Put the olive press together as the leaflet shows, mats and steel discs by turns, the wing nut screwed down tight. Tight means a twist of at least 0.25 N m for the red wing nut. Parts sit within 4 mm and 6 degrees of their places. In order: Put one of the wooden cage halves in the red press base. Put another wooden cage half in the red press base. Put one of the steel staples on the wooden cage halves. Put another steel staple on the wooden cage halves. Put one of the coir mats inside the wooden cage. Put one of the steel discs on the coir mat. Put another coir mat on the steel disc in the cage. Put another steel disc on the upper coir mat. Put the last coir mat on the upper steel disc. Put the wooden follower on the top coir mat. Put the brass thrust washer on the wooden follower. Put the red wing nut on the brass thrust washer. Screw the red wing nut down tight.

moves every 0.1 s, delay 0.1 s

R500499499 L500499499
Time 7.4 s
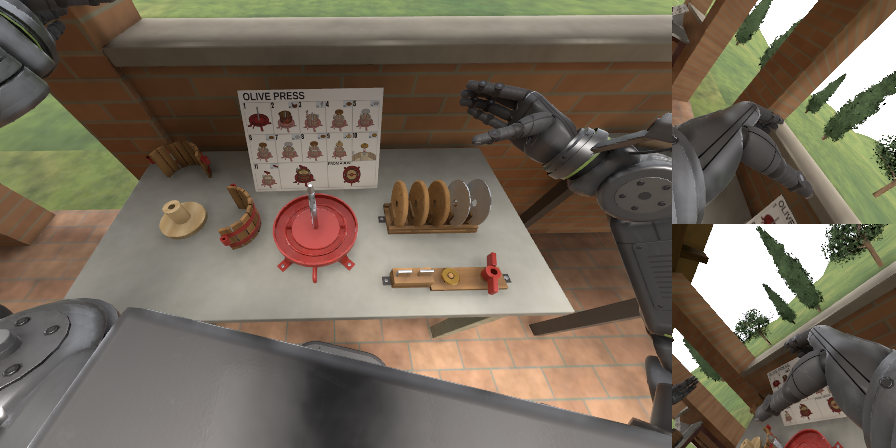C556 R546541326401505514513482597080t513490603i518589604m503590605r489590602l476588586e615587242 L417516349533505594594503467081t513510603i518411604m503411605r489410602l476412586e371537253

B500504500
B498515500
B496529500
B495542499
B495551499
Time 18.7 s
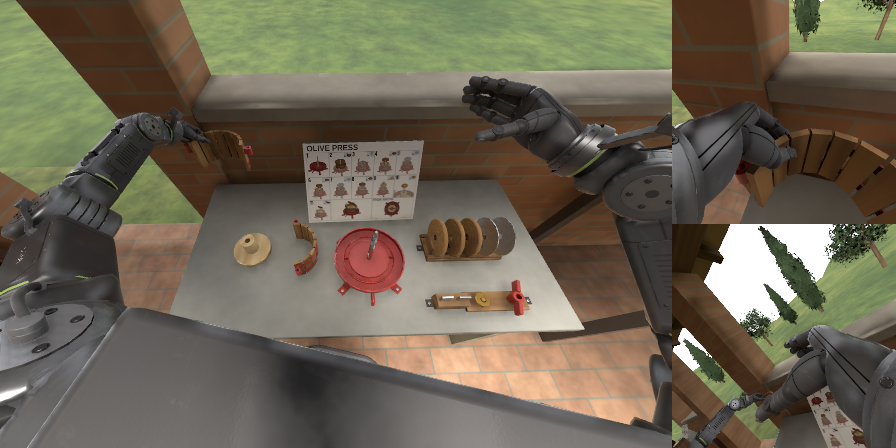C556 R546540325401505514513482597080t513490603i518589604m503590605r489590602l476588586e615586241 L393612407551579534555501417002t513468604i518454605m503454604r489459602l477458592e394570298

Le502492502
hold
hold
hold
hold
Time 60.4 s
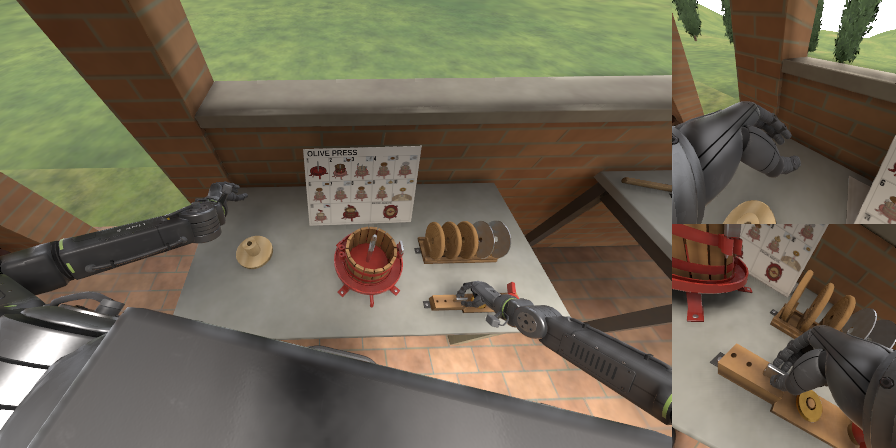C556 R596675299474597500497500600006t513529605i520547607m505549606r492533555l482533550e620581224 L427622361542566562579507439026t513480604i518441606m504442605r490441602l477440591e377570270

Rt500501499i500497498m500494499
Rt500506498i499494498m500498499
Rt501512496i498492498m500497498r500501498l500500498
Rt501513496m500497498r500500497
hold
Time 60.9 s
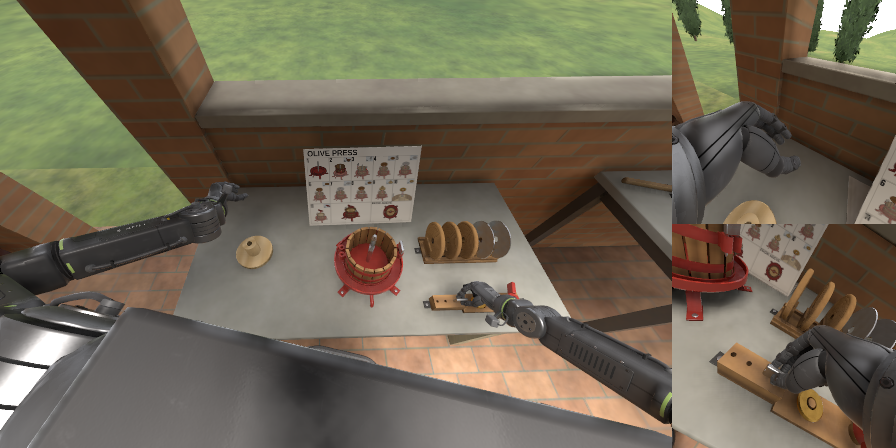C556 R596675299474597500497500600004t513530605i521546607m505547606r492534554l482533549e620581224 L427622361542566562579507439026t513480604i518441606m504442605r490441602l477440591e377570270

R500497499m499496498r500500498l501500498
R500493499r500500498
R500486499
R500479498r500500498l500500498
R499470498
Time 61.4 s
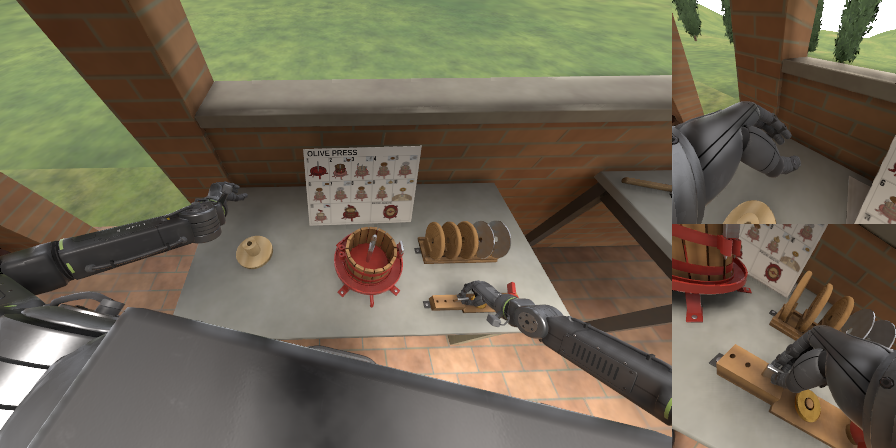C556 R596672299474597500497500600003t512530605i521545607m505547606r492534551l483533547e621579223 L427622361542566562579507439026t513480604i518441606m504442605r490441602l477440591e377570270

R499466499
R499470499r500500498l500500498
R499478499
R499487499
hold
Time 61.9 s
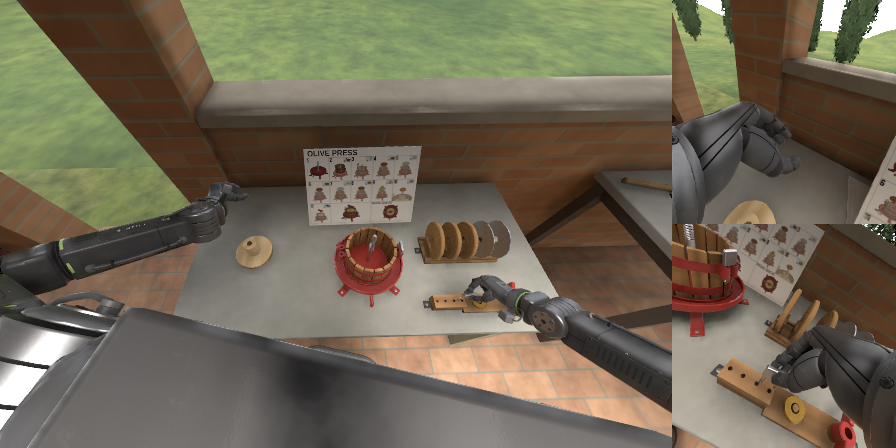C556 R596661299475597500497500600003t512530605i521545606m505547606r492533549l482533544e623572220 L427622361542566562579507439026t513480604i518441606m504442605r490441602l477440591e377570270

Rt503511496m500495497r499501499l500501499
R499499499
hold
hold
R493496498500498500500m500496498r500501500l500501500
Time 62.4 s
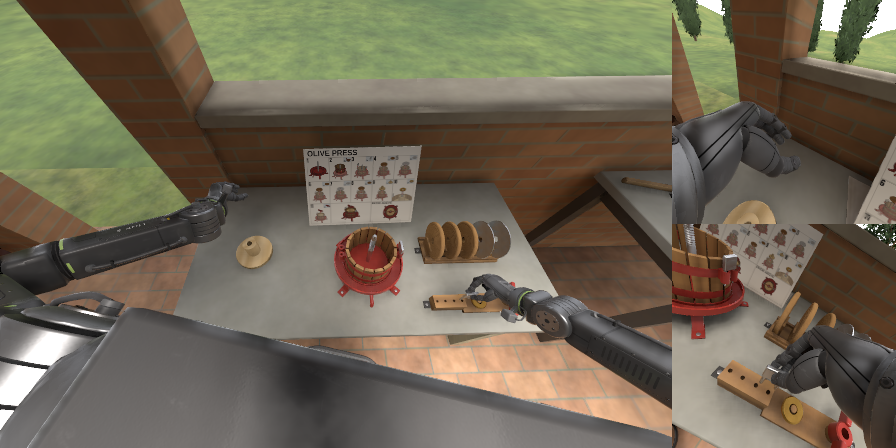C556 R596660299474597500497500600003t512530605i521545606m505547605r491534548l482534543e623571220 L427622361542566562579507439026t513480604i518441606m504442605r490441602l477440591e377570270

R484492497500494500500
R469484494500488500500
R455478492500483500500
R444472490499479501500i497492497r500501499
R437469489499476501500
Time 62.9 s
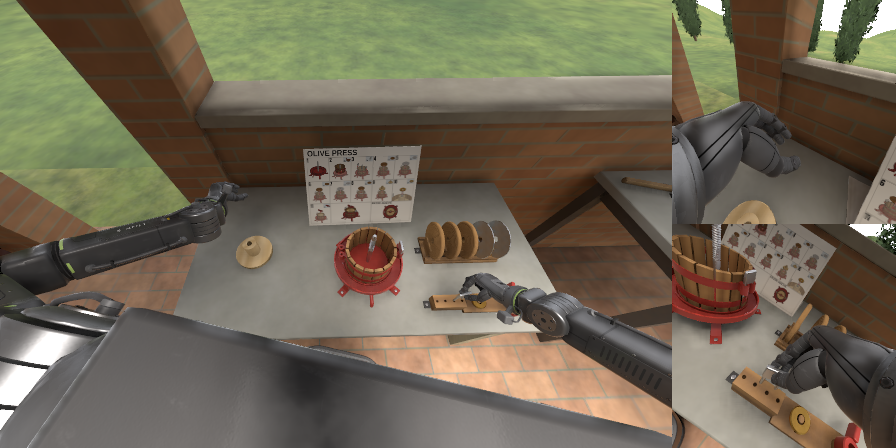C556 R585655297475597496483500598003t512530605i521545606m505547605r491535547l482535543e624569220 L427622361542566562579507439026t513480604i518441606m504442605r490441602l477440591e377570270

R435468489499475501500
R434468488500475501500
R435469490500475501500
R435470492500474501500
R436473498499474501500e488529532
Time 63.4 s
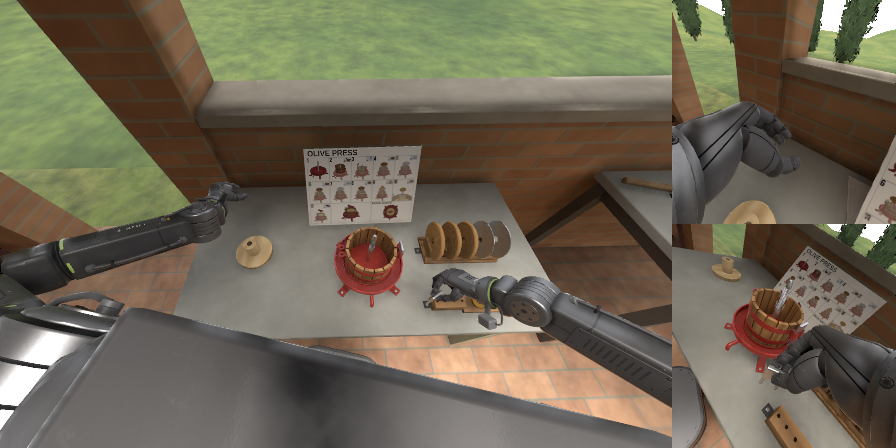C556 R558642293478597487449500586003t512530605i520545606m505547605r492536547l482535543e623574225 L427622361542566562579507439026t513480604i518441606m504442605r490441602l477440591e377570270

R438477505499474501500e483533543
R440482516499473501500e475538554
R443487525500473501500
R445492535500473501500
R448496542500473501500
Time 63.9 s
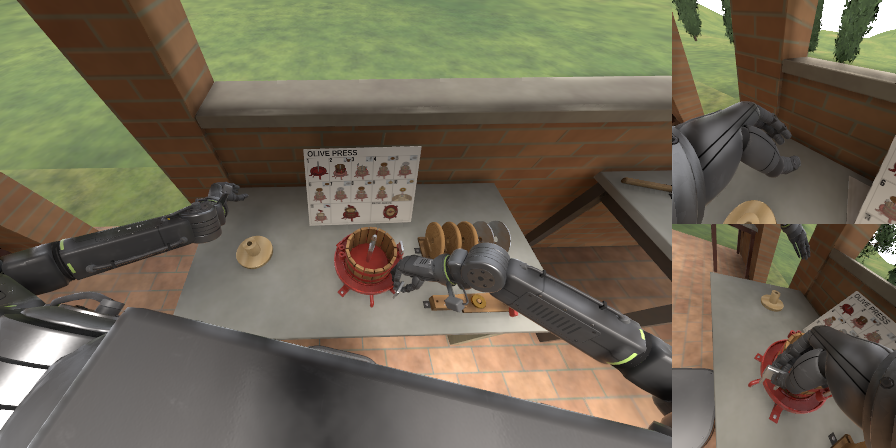C556 R531634300485596477418500557003t512530605i520545606m505547605r492536547l482535543e612590247 L427622361542566562579507439026t513480604i518441606m504442605r490441602l477440591e377570270

R449499548500473500500
R449500550500473500500
R449500551500473501500
R450502550501473501500e433486567
R457505545501476501500e438475559
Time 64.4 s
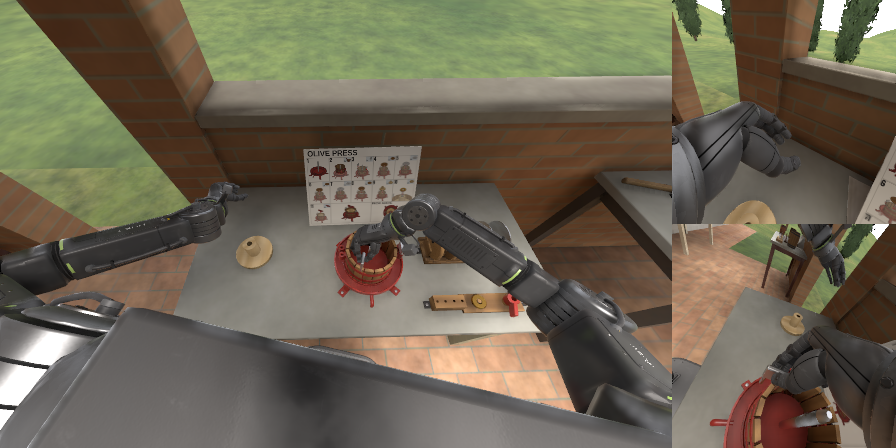C556 R511634319494596472403500523003t512530605i520545606m505547605r492536547l482535543e586593277 L427622361542566562579507439026t513480604i518441606m504442605r490441602l477440591e377570269

R468508537501480500500e446472547
R485512524502488500500e465479529
R498513512e484490513
R505510503t504511497i499493498
hold
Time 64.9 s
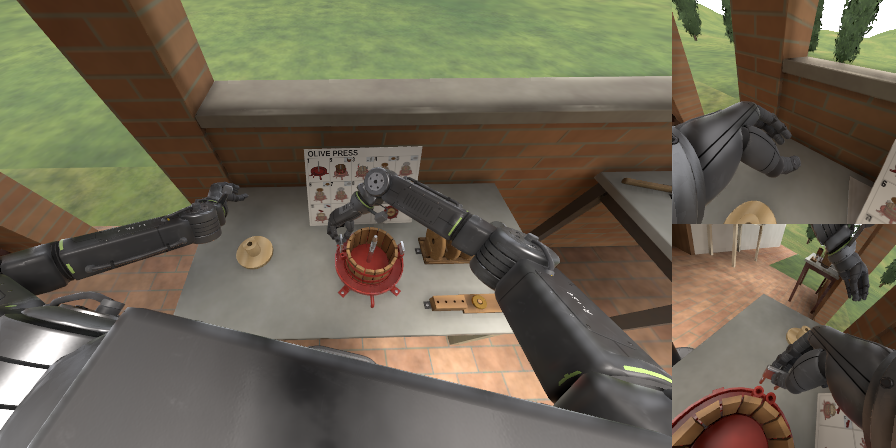C556 R502639331500596471400500501003t512530605i520545606m505547605r492536547l482535543e572586289 L428622360543566562579507439026t513480604i518441606m504442605r490441602l477440591e378570269

hold
hold
R500500499
hold
R501501499
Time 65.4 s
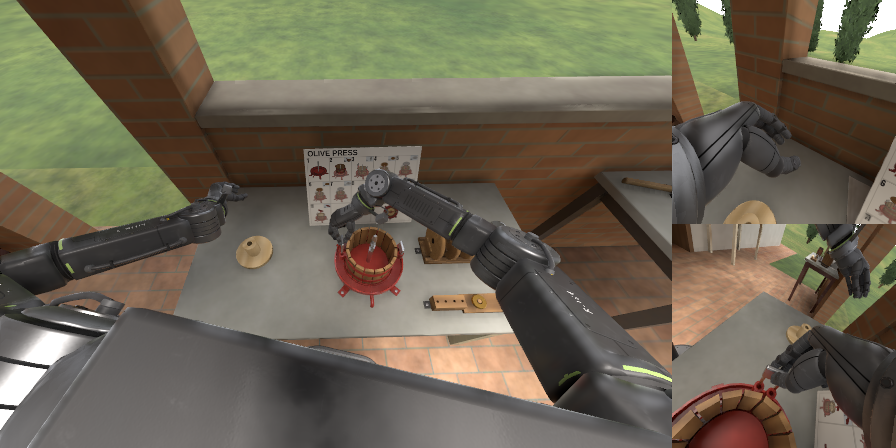C556 R502640331500596472400500501003t513530605i521545606m505547605r492536547l482535543e572586289 L427622361543566562579507439026t513480604i518441606m504442605r490441602l477440591e377570269

R501503499
R501505500
R501506500
R501506500
R501506499
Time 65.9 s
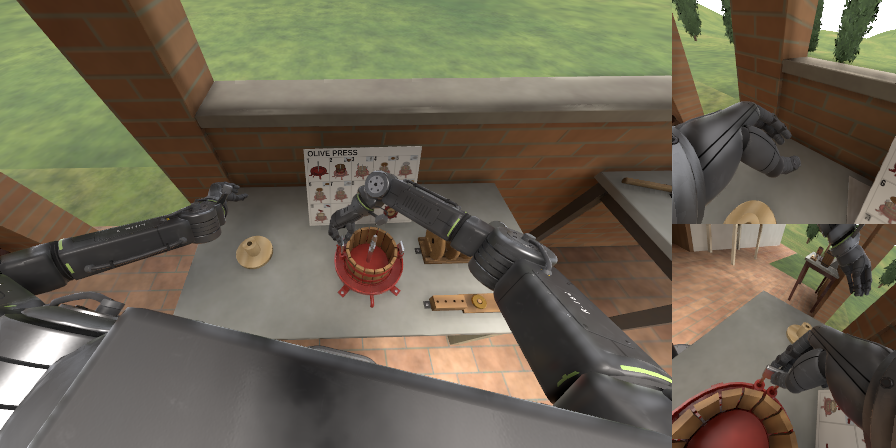C556 R502642332500596472400500501003t513530605i521545606m505547605r492536547l482535543e571587289 L427622361543566562579507439026t513480604i518441606m504442605r490441602l477440591e377570269

R501506499
R501506498
R501506498
R501506498
R501506499
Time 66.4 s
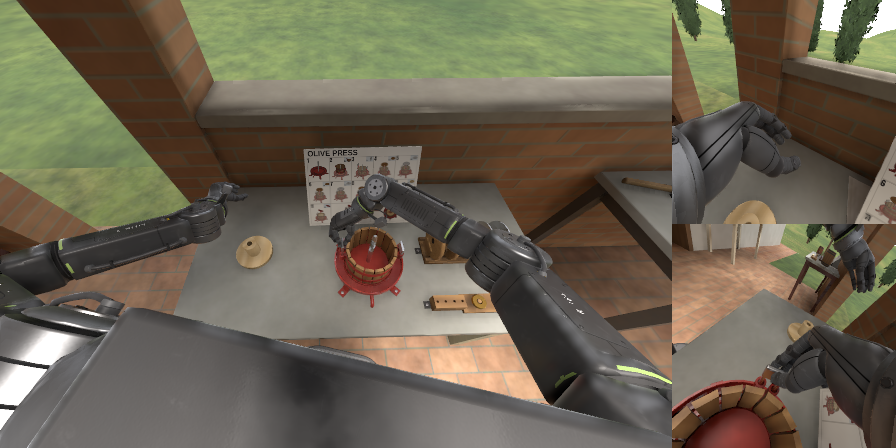C556 R502645332499596472400500501003t513529605i521545606m505547605r492536547l482535543e570588289 L427622361543566562579507439026t513480604i518441606m504442605r490441602l477440591e377570269

R501506499
R501506499
R501506499
R500506499
R500507499
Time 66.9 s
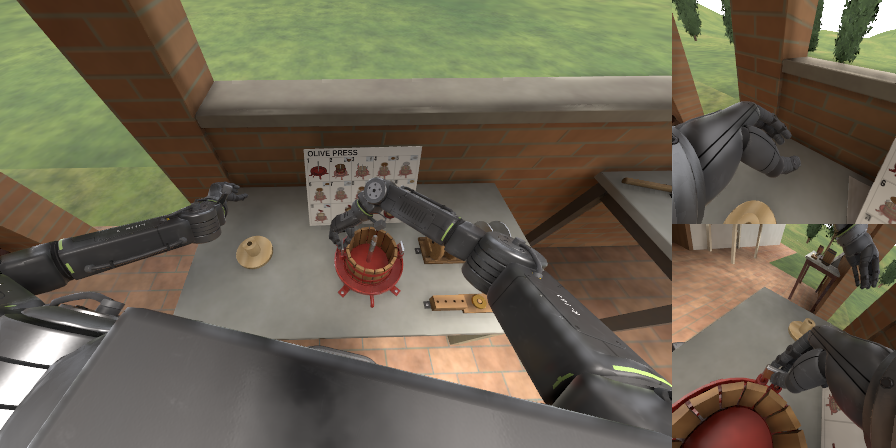C556 R502648332499596472400500501003t513529605i521545606m505547605r492536547l482535543e569589289 L427622361543566562579507439026t513480604i518441606m504442605r490441602l477440591e377570269

R501507498
R501507498
R501506498
R501504499
R501502499
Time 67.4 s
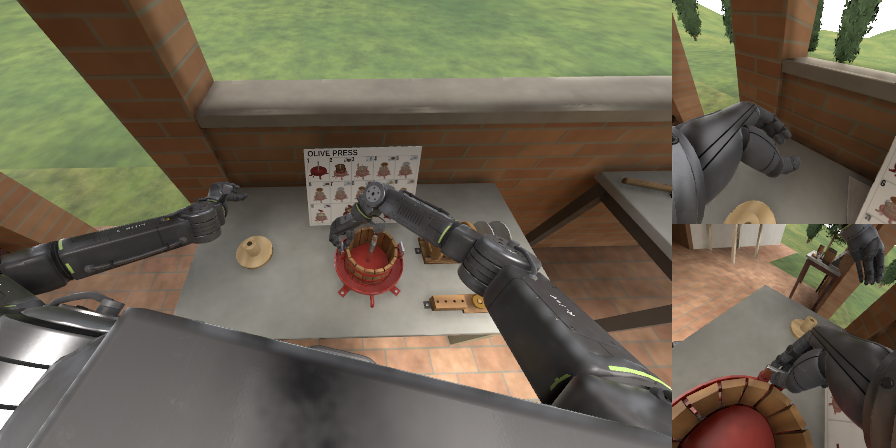C556 R502651332499596472400500501003t513529605i521545606m505547605r492536547l482535543e568590288 L427622361543566562579507439026t513480604i518441606m504442605r490441602l477440591e377570269

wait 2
Rt502509497i498494498m500498499
Rt501503499i499498499m500499499
Rt500499500i500501500m500501500
Rt500499500i500502500m500501500
R501499499t500499500i500503501m500502500
R501497499t500498500i501507501m500503500
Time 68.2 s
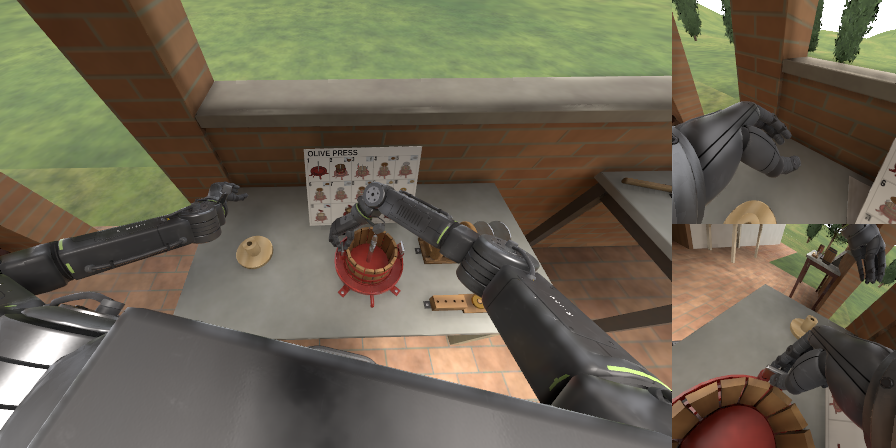C556 R502651332500596472400500501006t513527605i521545606m505548605r492536547l482535543e567590288 L427622361543566562579507439026t513480604i518441606m504442605r490441602l477440591e377570269

R501489498500501500500t500495499i500506499m500506500r500499501l500499501
R503478498500503501500t500499500i500508500m500502500r500498502
R512462497500511503500t500495499i499508498m500506500r500499505l501498503
R523448496500520506500t500492500i499511499m500510500r500499504l501498503e553487486
R532438495500529509500t500493500m500508500l501499504e566484477
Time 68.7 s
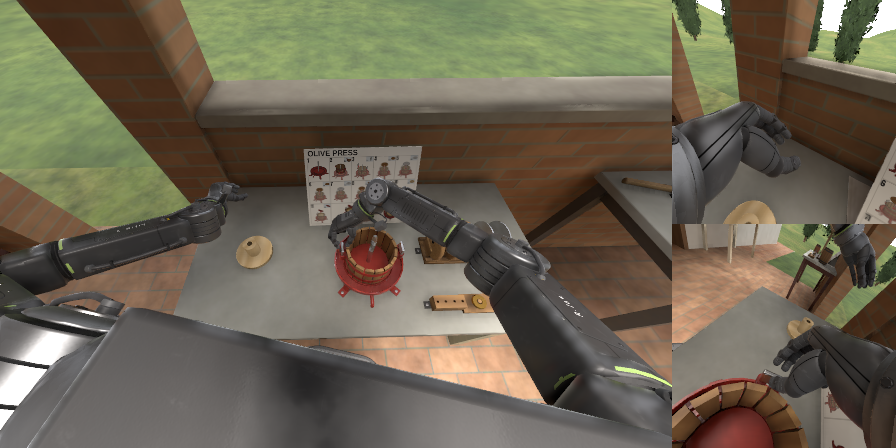C556 R504643331496596473400498508018t513523604i520554606m506554605r492534550l482534545e578588286 L428622361543566562579507439026t513480604i518441606m504442605r490441602l477440591e378570269

R537434494499533511500t500496500i500505500r500500502l500500503e568482469
R539436493499535512500r500500502l500500503e564482463
R539440493499536512500
R539448493499537512500r500500502
R540458493499538513500
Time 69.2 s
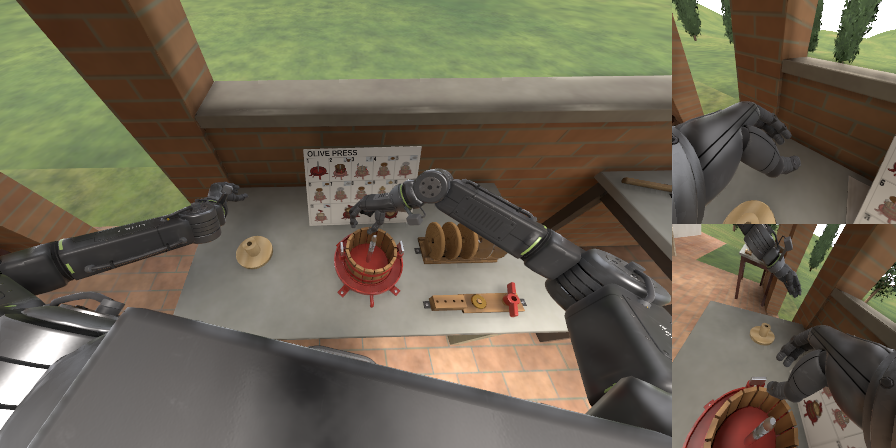C556 R518617330470594482418484555030t513518604i520561606m506560605r492534554l482533549e604580271 L427622361543566562579507439026t513480604i518441606m504442605r490441602l477440591e377570269

R541470492499539513500r500500502
R542479492500540513500
R542488491500541514500
R542495491500541514500
R541499491500541514500
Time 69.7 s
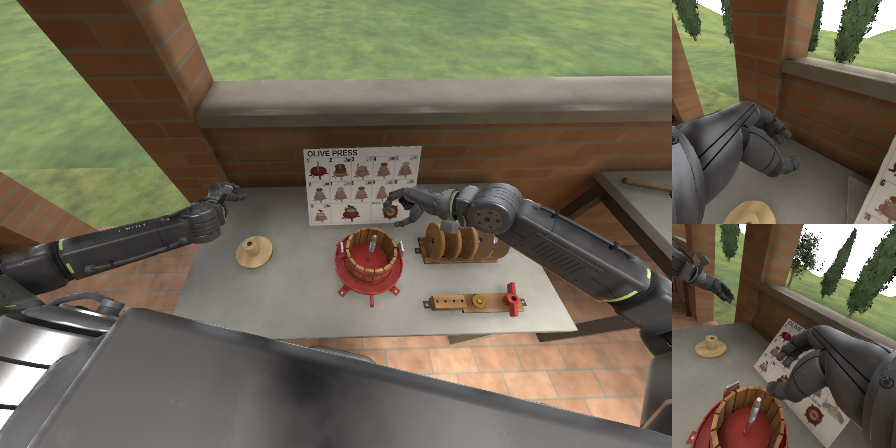C556 R535606328449586506466474590030t513518604i520561606m506560605r492534556l482533550e618577248 L427622361543566562579507439026t513480604i518441606m504442605r490441602l477440591e377570269

R541500491500541513500
R541501492500542513500
R541501492501543513500
R540504493501543513500
R540509493501542512500
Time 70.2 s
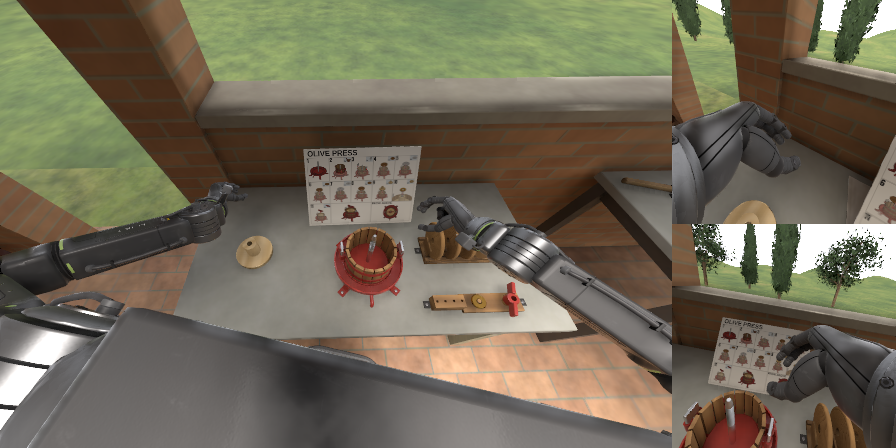C556 R552606326447576538529474592030t513518604i520561606m506560605r492534556l482533550e618584230 L427622361543566562579507439026t513480604i518441606m504442605r490441602l477440591e377570270

R538519493500541512500
R537528493500540511500e475536479
R536540493500538511500e469539480
R534550494500537510500e464541482
R532560494500536510500e458543484
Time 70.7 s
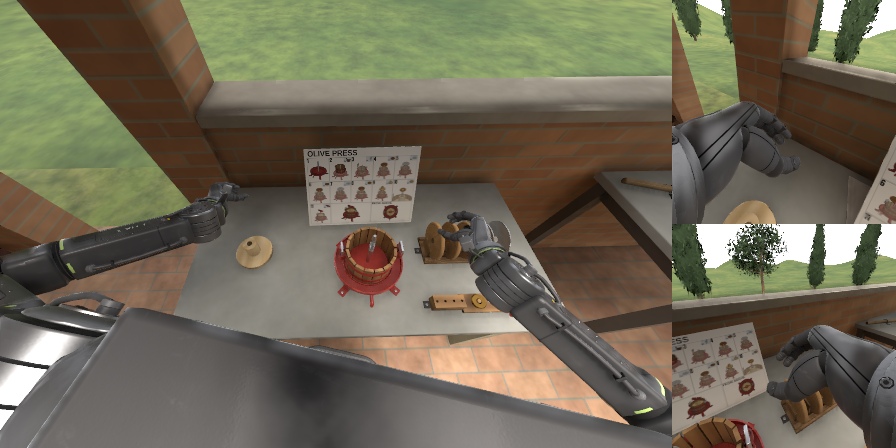C556 R569616325464567565578483561030t513518604i520561606m506560605r492534556l482533550e608598220 L427622361543566562579507439026t513480604i518441606m504442605r490441602l477440591e377570270

R531566494500535510500e454541488
R530569494499534509500e452538492
R528569495499533509500e453534499
R523562500499527507500
R516551507499520505500
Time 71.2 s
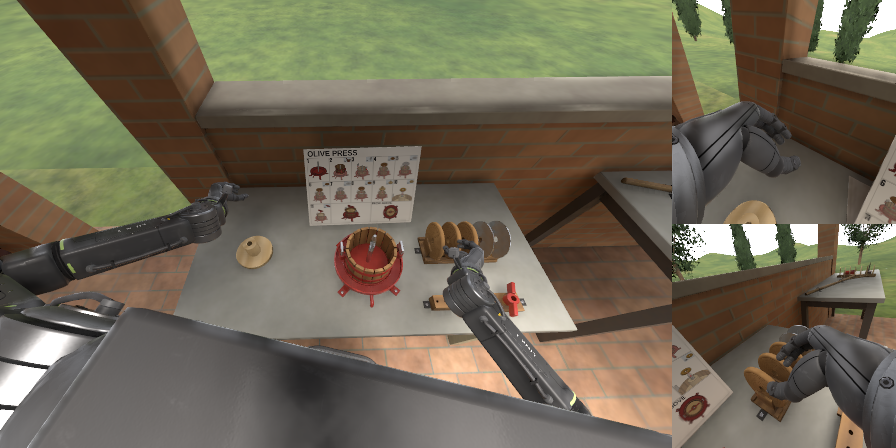C556 R583643324490564576599496516030t513518604i520561606m506560605r492534556l482533550e590613217 L427622361542566562579507439026t513480604i518441606m504442605r490441602l477440591e377571270

R509536511499511503500
R503523512
R501512507
R500505503
hold
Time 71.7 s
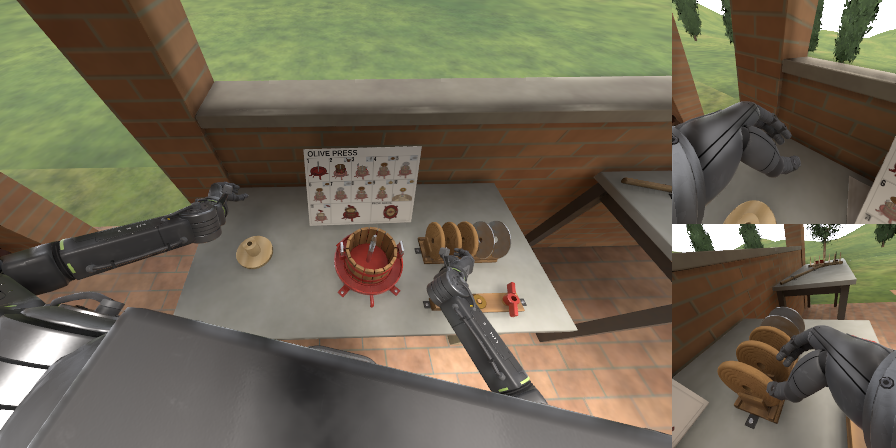C556 R586655328497564577600500503030t513518604i520561606m506560605r492534556l482533550e584617222 L427622361542566562579507439026t513480604i518441606m504442605r490441602l477440591e377570270

R500500499
hold
hold
R501502502
R501506506
R500511513
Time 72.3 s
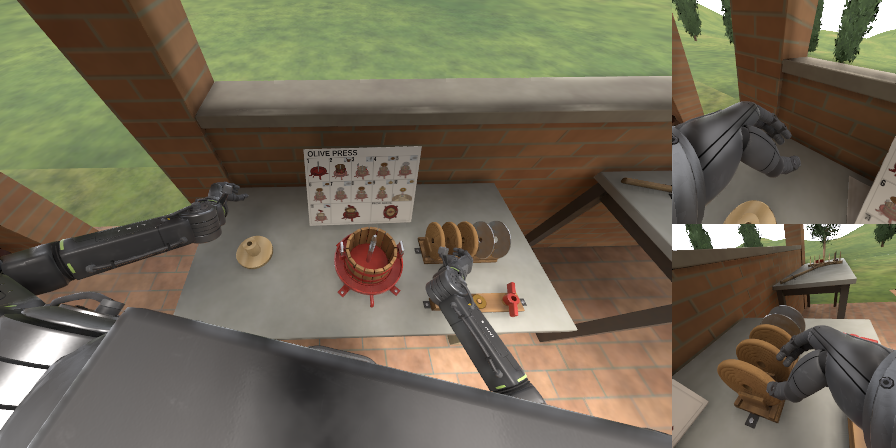C556 R586657330497564577600500503030t513518604i520561606m506560605r492534556l482533550e583618223 L427622361542566562579507439026t513480604i518441606m504442605r490441602l477440591e377570270

R500516519
R500518522e491504524
R500517521t500503500i500496500m500498500e492502524
R499513516t500505500i500494500m500496500e494501519
R500509510i500494500m500496500
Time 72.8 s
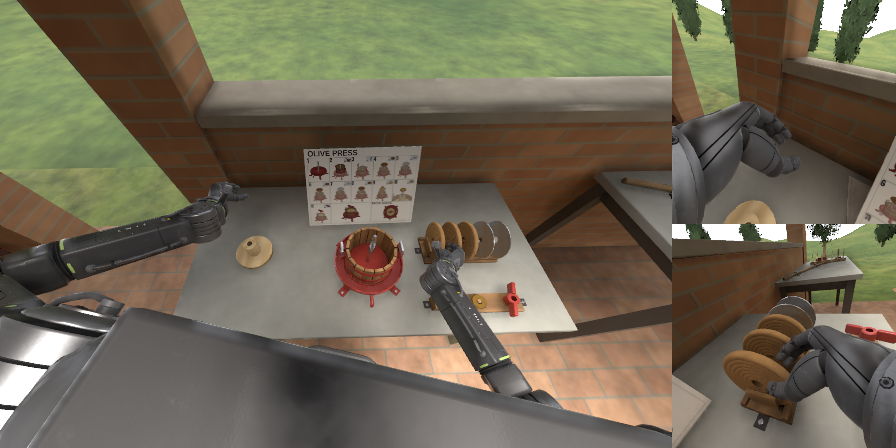C556 R586663338497564577600500503025t513520604i520558606m506559605r492534556l482533550e579619232 L427622361542566562579507439026t513480604i518441606m504442605r490441602l477440591e377570269

Rt500504500i500494500m500496500
Rt500504500i500494500m500495500
Rt500504500i500494500
Rt500504500i500494499m500495500
Rt500504500i500493499m500495500
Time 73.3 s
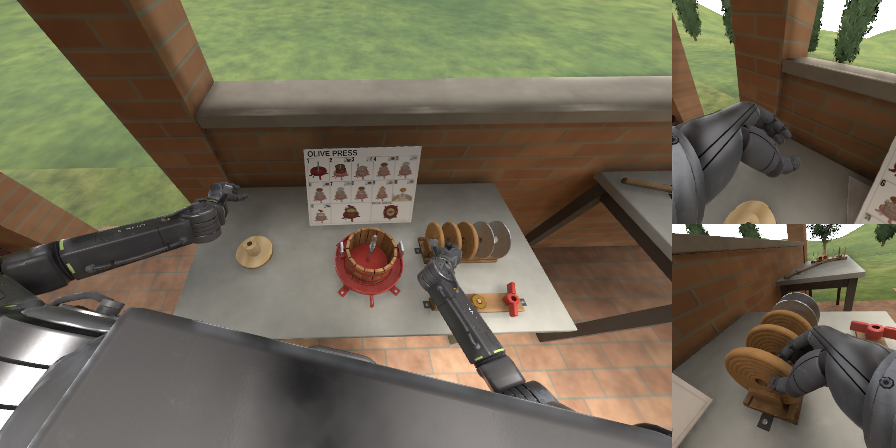C556 R586664339497564577600500503013t513525605i520550606m506552605r492534556l482533550e579619234 L427622361542566562579507439026t513480604i518441606m504442605r490441602l477440591e377570270

Rt500499500i500499499m500495500
Rm500495500
Rt500503499i499498499m500500499
R500497499t501512497i499494499m499497498r500500499
R500492499t501520494i498490497m499494496r500500497l500500498
